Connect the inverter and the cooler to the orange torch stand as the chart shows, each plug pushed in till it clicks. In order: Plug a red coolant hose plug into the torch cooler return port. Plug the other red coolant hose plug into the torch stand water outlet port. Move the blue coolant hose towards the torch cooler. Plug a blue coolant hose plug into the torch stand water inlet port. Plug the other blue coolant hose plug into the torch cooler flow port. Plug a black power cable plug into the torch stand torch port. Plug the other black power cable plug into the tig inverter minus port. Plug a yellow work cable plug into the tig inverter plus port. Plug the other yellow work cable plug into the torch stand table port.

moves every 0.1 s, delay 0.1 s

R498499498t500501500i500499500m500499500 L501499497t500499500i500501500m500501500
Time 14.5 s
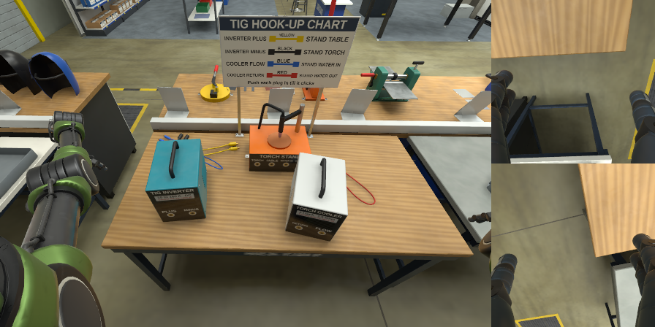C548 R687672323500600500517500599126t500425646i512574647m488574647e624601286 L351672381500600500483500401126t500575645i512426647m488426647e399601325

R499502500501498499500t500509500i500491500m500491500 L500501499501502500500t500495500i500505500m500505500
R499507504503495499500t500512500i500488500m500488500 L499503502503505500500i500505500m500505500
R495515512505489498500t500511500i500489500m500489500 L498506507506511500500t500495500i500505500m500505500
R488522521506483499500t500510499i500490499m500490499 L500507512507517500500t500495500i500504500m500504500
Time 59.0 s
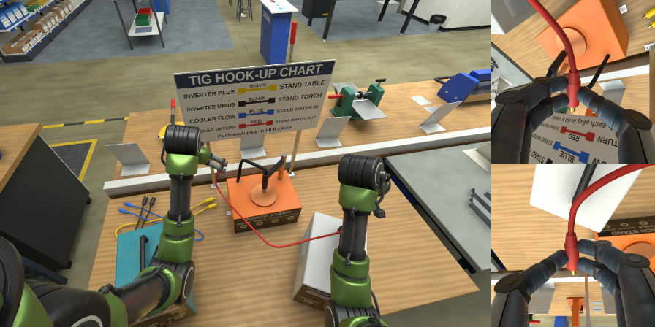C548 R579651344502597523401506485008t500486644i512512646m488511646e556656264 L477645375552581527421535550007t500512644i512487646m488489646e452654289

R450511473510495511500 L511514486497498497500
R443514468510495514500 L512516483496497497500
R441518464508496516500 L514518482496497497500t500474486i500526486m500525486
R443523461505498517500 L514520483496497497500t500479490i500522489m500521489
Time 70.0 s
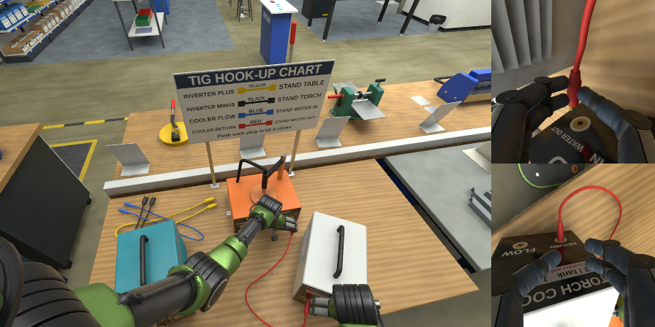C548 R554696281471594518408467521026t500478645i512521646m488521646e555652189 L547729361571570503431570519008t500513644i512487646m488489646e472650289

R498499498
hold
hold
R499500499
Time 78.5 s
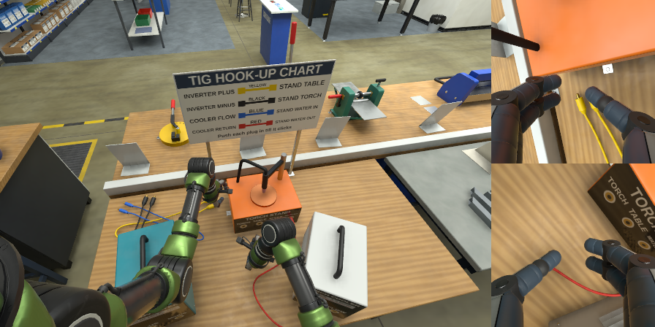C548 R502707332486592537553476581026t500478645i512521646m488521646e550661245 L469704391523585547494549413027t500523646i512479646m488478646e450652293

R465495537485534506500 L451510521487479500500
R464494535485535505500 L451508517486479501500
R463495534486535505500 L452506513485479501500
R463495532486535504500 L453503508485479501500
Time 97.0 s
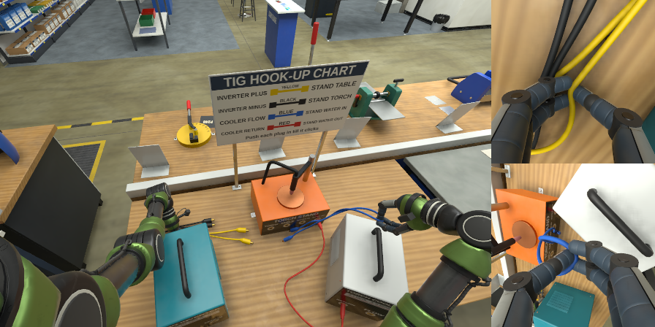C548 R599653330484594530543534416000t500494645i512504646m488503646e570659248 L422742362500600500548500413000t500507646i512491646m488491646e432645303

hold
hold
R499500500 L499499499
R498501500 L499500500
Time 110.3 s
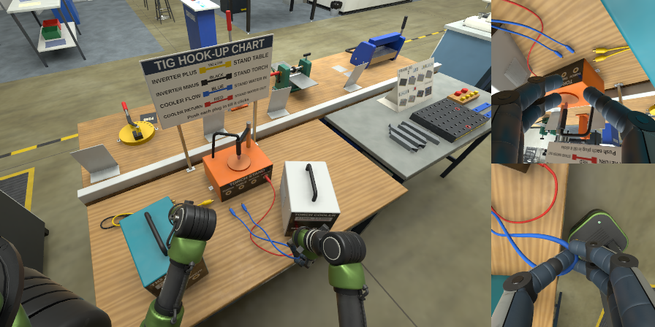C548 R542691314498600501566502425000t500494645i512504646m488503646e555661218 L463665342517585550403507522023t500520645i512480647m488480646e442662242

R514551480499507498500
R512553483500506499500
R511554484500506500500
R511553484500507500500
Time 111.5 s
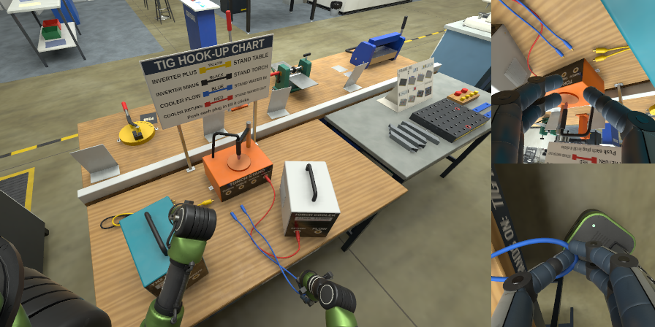C548 R553737301500600500549500413000t500494645i512504646m488503646e551657203 L463665342517585550403507522023t500520645i512480647m488480646e442662242

hold
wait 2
Ri500475485m500475484
Rt500520487i500487492m500487491
Rt500494498i500510499m500511499
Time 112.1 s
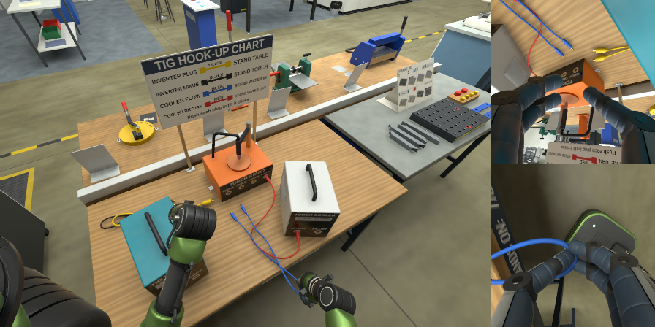C548 R553739300500600500548500412000t500494645i512504645m488503646e551657203 L463665342517585550403507522023t500520645i512480647m488480646e442662242

Rt500475501i500521501m500523501
Rt500471502i500529502m500530502
Rt500473502i500530501m500530501
Rt500489500i500515500m500514500
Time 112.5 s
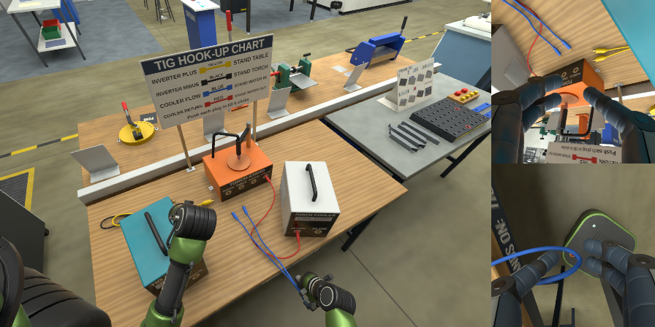C548 R553739300500600500548500412037t500471645i512525646m488525647e551657203 L463665342517585550403507522023t500520645i512480647m488480646e442662242

Rt500498500i500504500m500504500
Rt500502500m500498500
R499496499
R499491499
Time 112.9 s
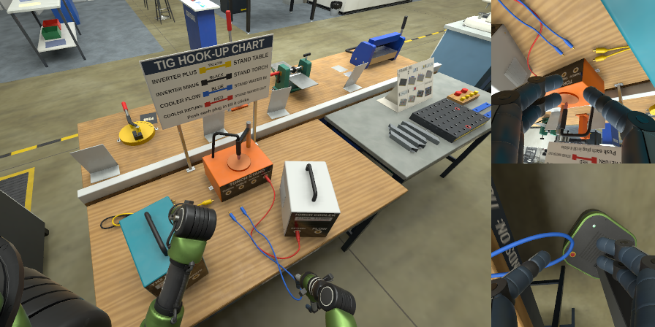C548 R553739300500600500548500412051t500466645i512534646m488534646e551657203 L463665342517585550403507522023t500520645i512480647m488480646e442662242

R500482499i500499500
R500475499
R500470499
R500469499
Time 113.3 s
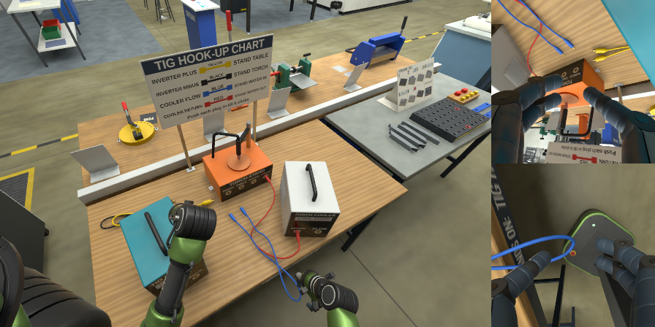C548 R553733300500600500548500412050t500466645i512533646m488533646e551657202 L463665342517585550403507522023t500520645i512480647m488480646e442662242

R500475499
R500482499
R500490499
hold
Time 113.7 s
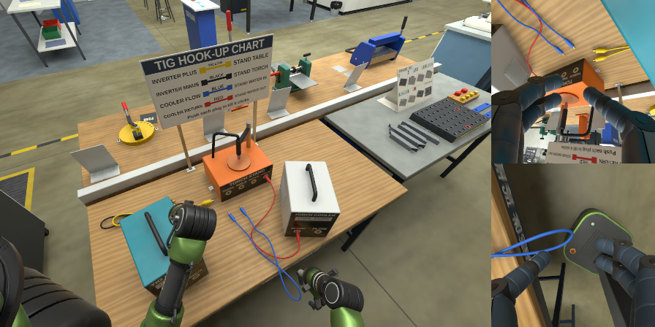C548 R553724300500600500548500412050t500466645i512533646m488533646e550656200 L463665342517585550403507522023t500520645i512480647m488480646e442662242

hold
hold
hold
R498496503500496498500t500504500i500496500m500496500 L501501500499500500500
R497491507501492497500t500512500i500488500m500488500 L502504501
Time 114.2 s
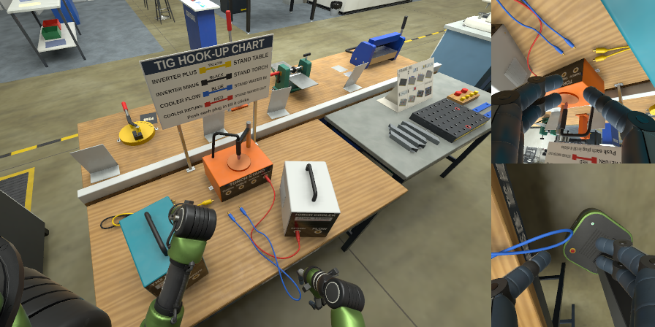C548 R553724300500600500548500412050t500466645i512533646m488533646e550656200 L463665342517585550403507521023t500520645i512480647m488480646e442662242

R494482514502484494500t500512500 L503508504497499500500
R492475520502477492500t500504500i500497500m500497500 L505512506495499499500
R490467526502471489500t500509497i500493498m500493498 L506516508493498499500
R488463530502468487500t500503500i500497500m500497500 L507519508493498499500
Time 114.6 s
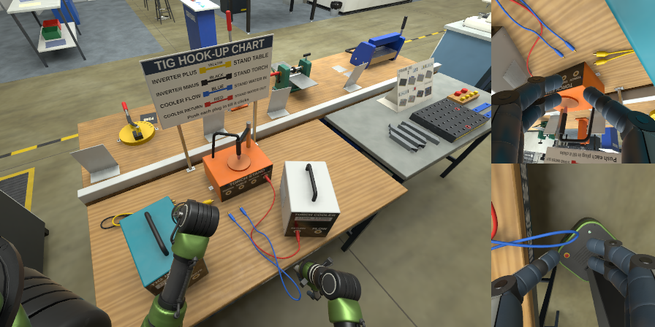C548 R551718305507600502565497424031t500476645i512524646m488524646e552657204 L464669344517587547402508520023t500520645i512480647m488480646e443662245

R486460531503466486500t500509497i500493498m500493498 L508520509493498499500
R484459531504466485500t500518493i500486496m500486496 L508521508492499499500
R483458531504466485500t500501500i500499500m500499500 L508520509492499499500
R482456531504466484500t500506498i500494499m500494499 L508521508492499499500
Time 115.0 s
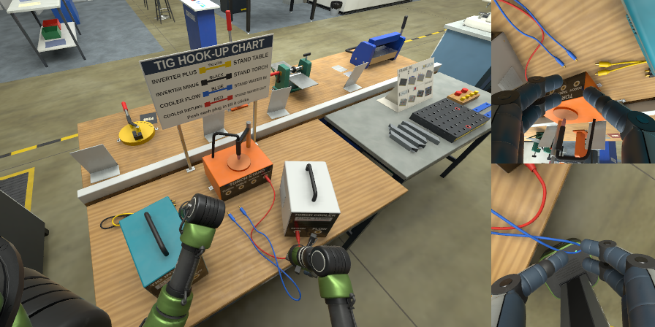C548 R546702318523596514590484459005t500491641i512513644m488513643e556661218 L467677347517591538402511517023t500520645i512480647m488480646e446662251

R480454531504466484500t500488505i500507503m500507503 L509522508493499499500
R478453531505467483500 L509524508493498499500
R476453530505470484500 L509523508493498499500
R477456527505473485500 L508522507493499499500
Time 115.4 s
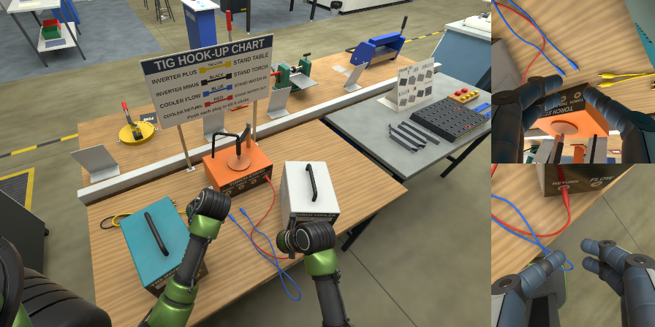C548 R540688328532590529595469491020t500481645i512518646m488518646e555662229 L470684350518593531402514514023t500520645i512480647m488480646e447662255

R481464521504479489500 L507518506495499499500
R486474514502486492500 L505513503
R492485507501493496500 L503506501499500500500
L502502499499500500500
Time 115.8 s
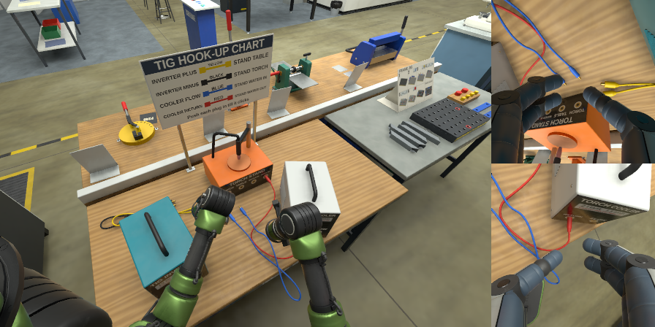C548 R534676335536584541589456512023t500479645i512519647m488520646e552662242 L473690351518595526402515512023t500520645i512480647m488480646e449662258

hold
hold
hold
hold
B503496505
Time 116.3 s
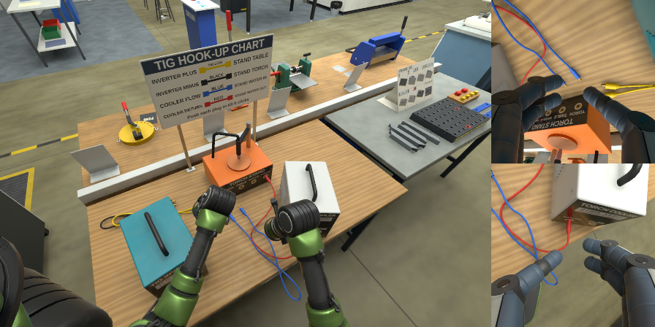C548 R533676336536584541589456512023t500479645i512519647m488520646e552662242 L473690352518595525402515512023t500520645i512480647m488480646e449662259

B507488514
B513479524
B518471533
B523463542
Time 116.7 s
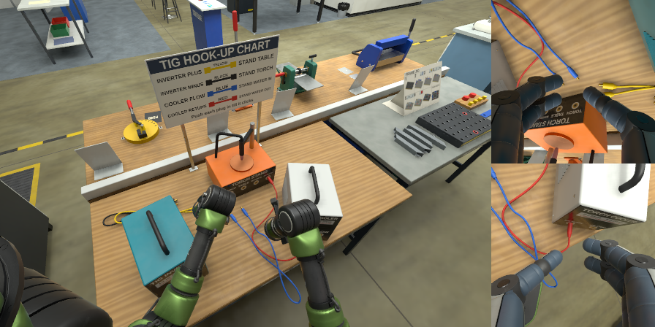C548 R535675336536584541589456512023t500479645i512519647m488520646e556662245 L474690352518595525402516512023t500520645i512480647m488480646e453662261

B528457550
B532452557
B535448562
B537444566
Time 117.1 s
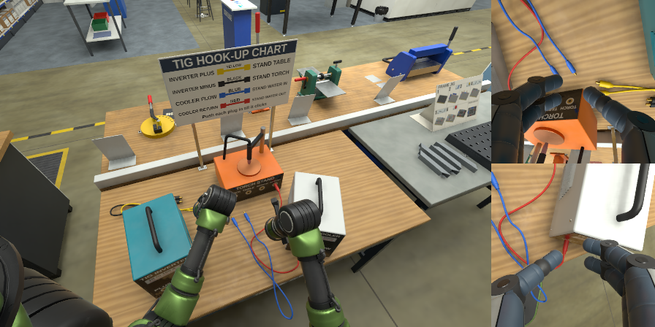C548 R534676336536584541589456512023t500479645i512519647m488520646e552662243 L473690352518595525402515512023t500520645i512480647m488480646e449662260

B539442569
B540442570
B539442569
B538443567
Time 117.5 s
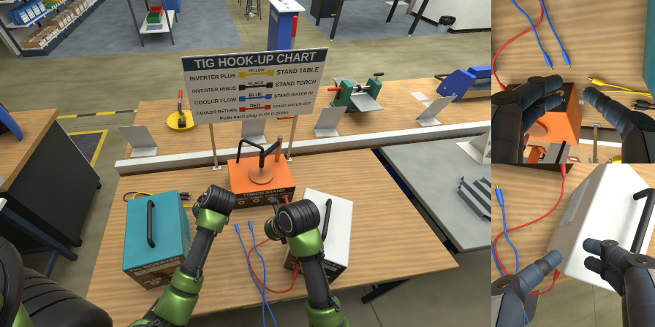C548 R534676336536584541589456512023t500479645i512519647m488520646e552662243 L473690352518595525402515512023t500520645i512480647m488480646e449662260

B536446563
L498499499 B533451558
B529456552
B524462545
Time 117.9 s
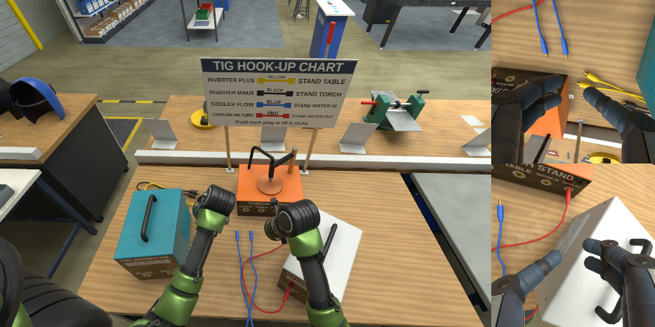C548 R533676336536584541589456512023t500479645i512519647m488520646e550661242 L472690352518595525402515512023t500520645i512480647m488480646e448662259

B519469536
B514477527
B509486517
B504494508
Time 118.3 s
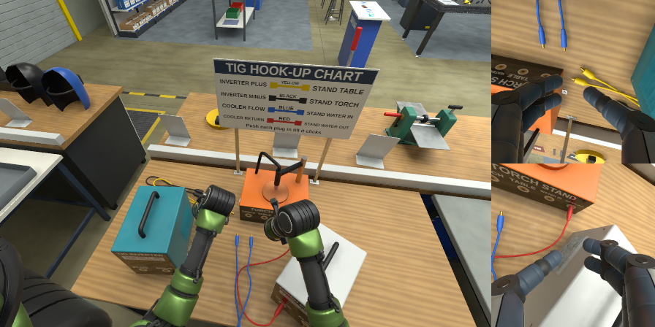C548 R533676335536584541589456512023t500479645i512519647m488520646e551661242 L472690351518595525402515512023t500520645i512480647m488480646e448662258

hold
hold
hold
hold
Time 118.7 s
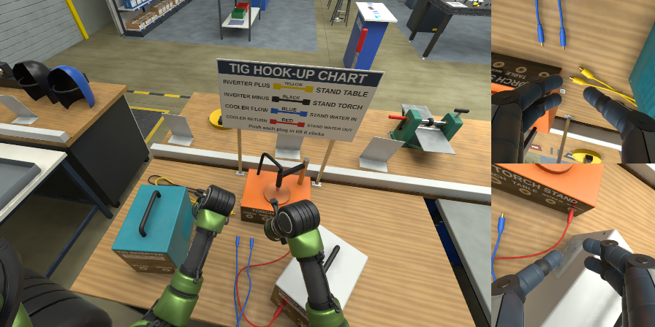C548 R533676336536584541589456512023t500479645i512519647m488520646e552662242 L473690351518595525402515512023t500520645i512480647m488480646e449662259

hold
R503500500500497499500 L503502500
R502501500501493497500 L503505499
R503502500502487493500 L504510499499500501500
